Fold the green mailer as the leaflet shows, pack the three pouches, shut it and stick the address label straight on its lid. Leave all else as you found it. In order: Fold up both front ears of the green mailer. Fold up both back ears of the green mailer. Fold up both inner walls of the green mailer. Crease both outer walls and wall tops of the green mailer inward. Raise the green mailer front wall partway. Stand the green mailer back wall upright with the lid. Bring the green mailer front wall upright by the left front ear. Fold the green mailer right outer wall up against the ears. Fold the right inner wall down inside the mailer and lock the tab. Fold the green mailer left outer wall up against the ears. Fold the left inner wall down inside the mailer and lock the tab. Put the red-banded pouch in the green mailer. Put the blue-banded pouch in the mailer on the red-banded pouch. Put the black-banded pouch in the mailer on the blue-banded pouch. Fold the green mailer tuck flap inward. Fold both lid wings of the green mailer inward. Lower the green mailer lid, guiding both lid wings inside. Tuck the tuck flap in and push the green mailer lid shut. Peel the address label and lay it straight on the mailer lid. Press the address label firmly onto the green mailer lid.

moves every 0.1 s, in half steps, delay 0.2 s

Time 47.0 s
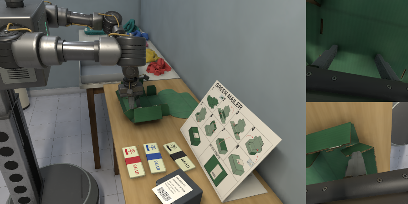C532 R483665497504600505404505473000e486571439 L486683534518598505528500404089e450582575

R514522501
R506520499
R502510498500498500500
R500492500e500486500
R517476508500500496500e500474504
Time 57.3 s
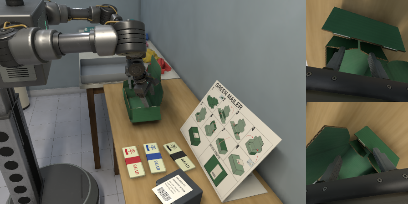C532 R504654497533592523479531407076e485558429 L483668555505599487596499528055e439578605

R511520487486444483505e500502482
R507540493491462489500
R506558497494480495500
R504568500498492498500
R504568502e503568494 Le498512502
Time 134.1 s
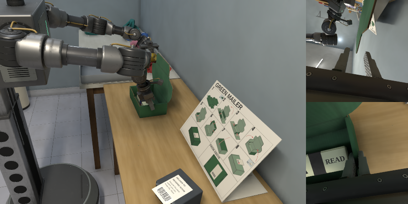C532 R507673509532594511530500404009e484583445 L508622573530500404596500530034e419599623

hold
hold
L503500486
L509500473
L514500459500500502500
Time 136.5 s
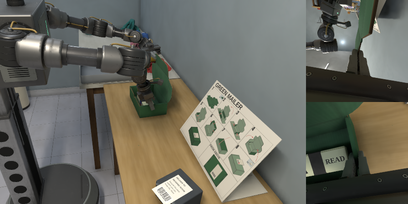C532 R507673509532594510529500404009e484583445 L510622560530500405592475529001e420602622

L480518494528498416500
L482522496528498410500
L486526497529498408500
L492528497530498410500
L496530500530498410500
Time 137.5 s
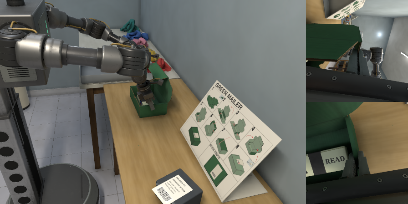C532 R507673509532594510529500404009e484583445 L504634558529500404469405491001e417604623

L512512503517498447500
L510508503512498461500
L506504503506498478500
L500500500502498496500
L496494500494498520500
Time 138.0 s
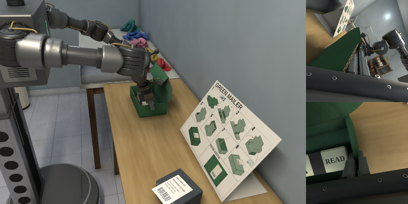C532 R507673509532594510529500404009e484583445 L506638559529500404429433478001e420606619

L492488497486500543500
L490482497480500562500
L488478497477500574500
L490476497475500576500
L492474497475500576524
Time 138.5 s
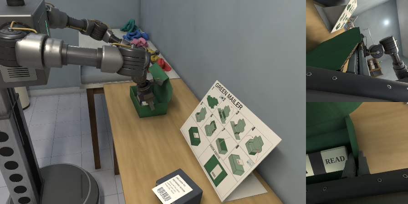C532 R507673509532594511530501404009e484583445 L505635558530500405457411486001e418604623

L496476500478500568500
L500480500483500557500
L502486500486500543500
L502490500489500531500
L502494500494500518500
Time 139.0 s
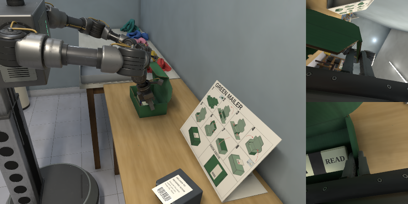C532 R507673509532594511530500405009e484583445 L504629558530500405519402506025e415603625

hold
hold
hold
R500500500500500500517 L495500516500500502500
R498498500500500500523 L489500533499500506500
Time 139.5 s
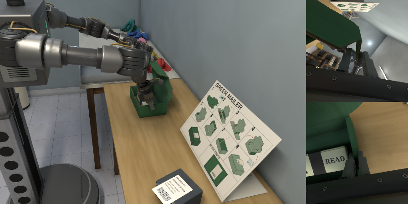C532 R507673509532594511530500405009e484583445 L504628558530500405529405509025e415603625

R488486497 L487500555499496516500
R476474494500500500507 L486500567499494528503
R475466492 L490502561500490542500
R479462492500502502500 L500506546503488556506e488462525
R479448486503508508500e506458482 L505510537504486563500e496456520
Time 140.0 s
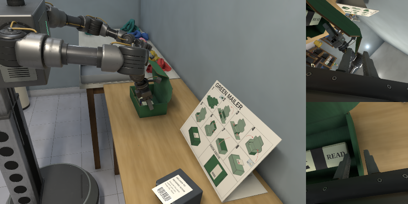C532 R503668508533594511530500405033e485580444 L501628572534506406548413512028e410599631

R484434478508518519500e505436466 L507508535504484563500e499474508
R501440472515530532500e505448444 L505510533504484563500e511458507
R519456470522540542503 L503510532504486565504e518448500
R533466471526544547500 L505508533506486563500
R537470471526544549500 L505510531506484563500
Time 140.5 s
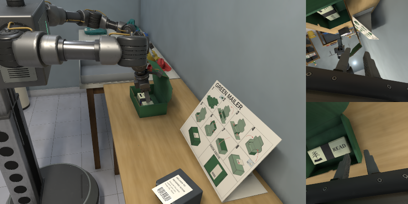C532 R502654502515598516508515401033e486570433 L502631582536530412587454519035e411588634

R537470473524544548500 L504512526504486561500
R536468475524544548500 L502512522503488555500
R536468477524544546500 L506514501503492534500
R536468475524544546500 L508516483503496516503
R538466477524544546500 L503512484
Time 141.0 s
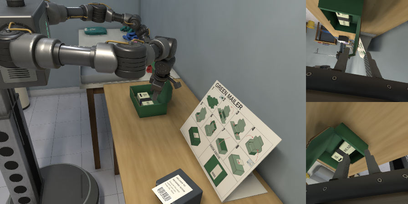C532 R512645495483591539457529414036e485573421 L504634588526549417595500530035e421579627

R540468486524544546500 L501504494
R542474498524544546500e501508516
R547478510524544544503e505510531 L500500500
R548484519524542544500e506518549
R546490526522540542500e502526562
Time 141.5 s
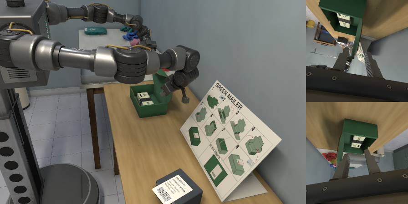C532 R523638493470568567417516447038e485576423 L504636586525550417595502530038e422580626

R538494524517530532500
R526496519512520521500
R513496509505512511500
R504498502502504502500
hold
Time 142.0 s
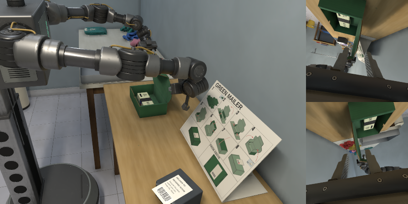C532 R532636498473550582405498470039e485581434 L504636586525550417595502530038e422580626

hold
R493510509500502498500 L501506490500500498500
R486514517500504498500e500520476 L504512478500498498500
R484518525e496524476 L507518467
R487518529 L512520461
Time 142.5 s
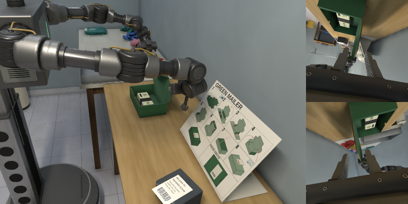C532 R530638500475550583404499471039e485583432 L505637583526550417595501531038e422581626

R491518531 L511520463
R493516528500500500461 L510516475500500498461
R494510518 L505510486
R495504508 L501504494
R498502502 L498500496
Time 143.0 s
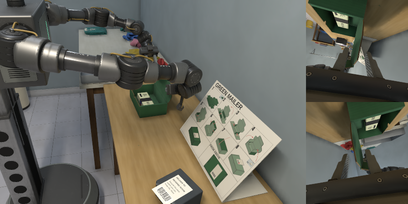C532 R528642507475550583404499471030e484587434 L507642576527550417595500531024e424585623

L500500496
R500500502
R498502504 L500502498
R495504506500506500500 L498502496500494500500
R491504505500512500500 L496502496500486500500
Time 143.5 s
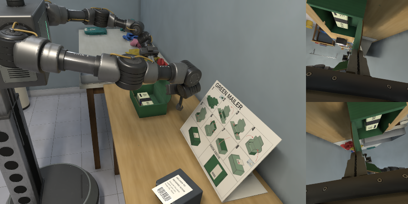C532 R528642507475550583404499472002e484588433 L507642575527550418595500531002e424586623

R488504503500520500500 L493504491500472502500
R488504503502528502500 L489504489500456502500
R486504505502540500500e447612417 L485504485500438500500
R484504504502550500500 L484504480500424500500e414548542
R481504506504558500500 L486504477498420500500
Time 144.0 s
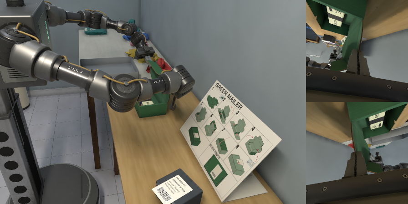C532 R526642506495551586400500494002e477606413 L505642574553551432579499561002e407595635

R483504508504560502500 L488504473498420502500
R483504510502560502500 L493504471498420502500
R485504513502562502500 L497504472498420502500
R485504515502564500500 L499506472498422502500
R485504515502566500500 L505504472500422500500
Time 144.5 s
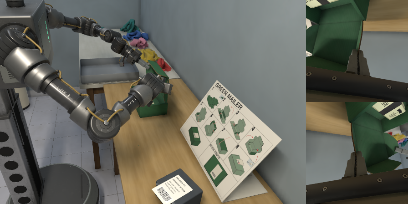C532 R521642508543550575413501549002e462627404 L501642568586550488514499599002e404607632

R486504517502566500500 L508502475500426500500
R491502515502556502500e491524553 L508502483498440502500
R493502515502548502500e527478533 L505502488498452502500
R493502515500546502500e563434532 L503504492500464502500
R493504511500546502500
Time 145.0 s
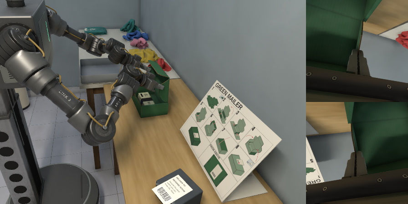C532 R517642512576550541452500588002e460635416 L502641562577550540454500589002e420627602

R497504512500548502500 L498502504500502500500
R497504514500550502500 L495504512500524500500
R497504512498546502500 L494502520500544500500
R497502506498526502500 L496502522500556500500
R498502498500502502500 L496502524500558502500e462392627
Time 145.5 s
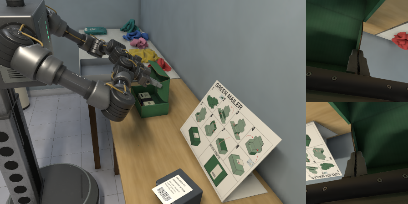C532 R516642516587550507493500600002e474617434 L502642562581550530465500594001e417625608

R503504490500482502500 L494504518500548502500e461408599
R503504486500468500500 L497504514502534500500e462452559
R503504486500460500500 L497504510500526500500
R503502488500458502500 L499502510500526502500
R503502490500460502500 L497502510500526502500
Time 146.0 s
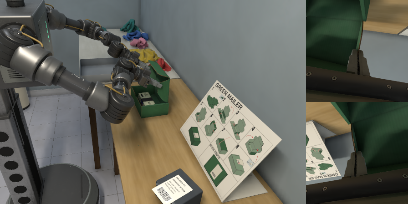C532 R517642514584550523473500596002e471622423 L502642566587550495506500600001e408606630

R505502490500460500500e414594478 L497504508500522502500
R505502488500458500500e441558485 L497504506500520500500
R505502488500458500500e484508472 L499504506500518500500
R505502488500460500500e505484464 L500502504500518502500
R507502491500460502522e511480469 L500502504498518502522
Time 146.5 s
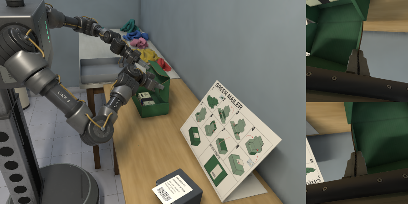C532 R518642511569550553439500579002e455639415 L502642569584550478526499597001e402603635

R505500488500460502500 L498500504498516502500
R501496486500464500524 L491496505500514502524
R494490479500478500500 L483490510500510502500
R489478467498488500514 L472480520502510500514
R486466455492488497500 L463468531508514501500
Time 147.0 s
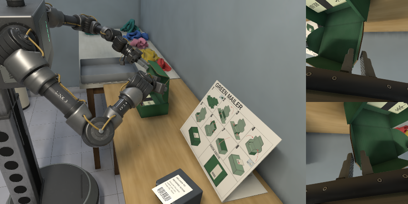C532 R519641507548550572417500555026e458633406 L500641571580550467539500592025e398600638

R498464454481484492506 L472464538520518504506
R525474470463478485500 L504474539539522508500
R549486487450476477505 L535486535553524509505e560434485
R561490496444476475500e568408544 L549490537559524510500
R558490497444476477506e565392540 L549488537561524510506
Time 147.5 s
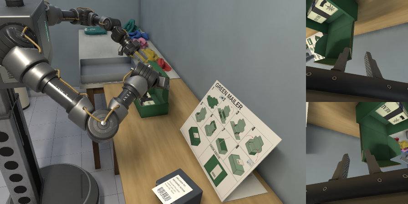C532 R522634498543562565410522538042e469617403 L498634580571563468555478581042e400587641

R555484495446476477500e557386539 L543486536561524510500
R547488496446476475518e546392544 L538488528560524508518
R528500503446478475500e534412547 L527500511558522507500
R509512513450480477522e525428555 L515512493554520507522
R494518520458482480500e519436554 L506518482548518506500
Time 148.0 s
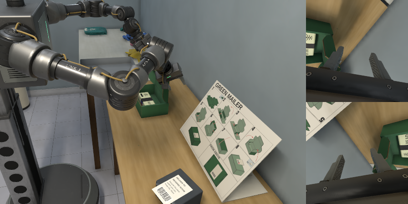C532 R536632497548579539415552498066e482590415 L509632587561579493572448545066e418572630

R486518517467486485512e512452545 L498520478538514506512
R485514513475488490500e506468539 L496514480528510505500
R489508509485492493500e504478524 L497508488518506504500
R496506504492498497500e503492512 L499506494
R498502502498500500500 L500502498502500500500
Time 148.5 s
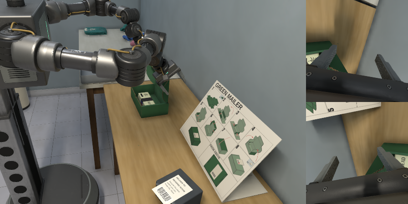C532 R533636501555581522425559471093e485578426 L509636583558581511579441517092e429568620

hold
hold
R497500510500498500500 L497500488
R494502520500494498500 L494500477500500498500
R492502523 L495500471
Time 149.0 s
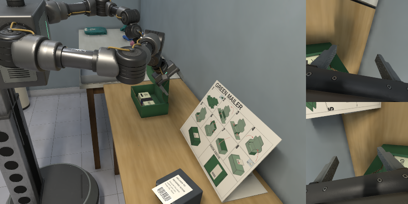C532 R533636502555581522425559470093e485578427 L509636582558581512579441517092e429568619

R490500519 L496502474
R491498513502498500500 L498502482
L499500492
R496500504500498500500 L499498494500502498500
R493500505500496498500 L499498494500504498500
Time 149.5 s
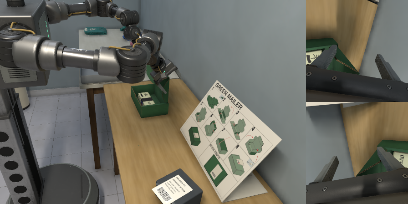C532 R531637506555580524426560468093e485579429 L508637577558580512579441517092e432569616

R491500507500494498500 L499500492500504500500
R491500507500494500500 L497500490500504500500
R491500509500494500500 L497500488500506500500
R489498509500494500500 L497500486500508500500
R489498513500494500500 L497500484500508498500
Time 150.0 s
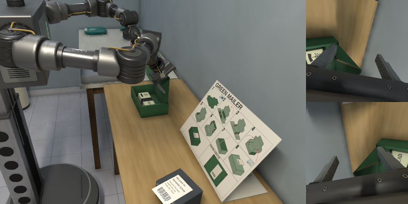C532 R529637508554580526428560465093e485579429 L508636574559580510579440513092e432569616

R489498515500492498500 L498500482500508498500
R487500515502492498500 L500500482500508500500
R489500515502492498500 L500498480500508500500
R491500513500492500500 L502498482500506498500
R493498513500492500500 L501498484500508498500
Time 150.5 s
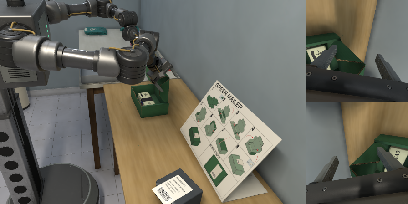C532 R526637512553579531432561460093e485580429 L507636570560579506579439507092e432569616

R493498513500492498500 L501500486500508498500
R493498513502494498500 L501500488500506498500
R495500510502496500500 L501500490
R497500506 L501500492
R498500504500500500500
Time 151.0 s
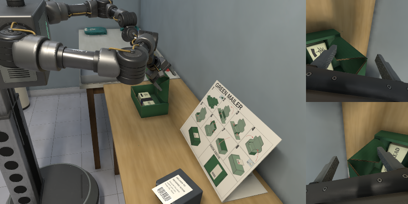C532 R524636515552579534435562456093e485580430 L508636566562578503578438502092e432570615

L500500498
hold
hold
hold
R490502497500500500494 L494502497500504502494
R482506494498498500487 L488506495500506502487
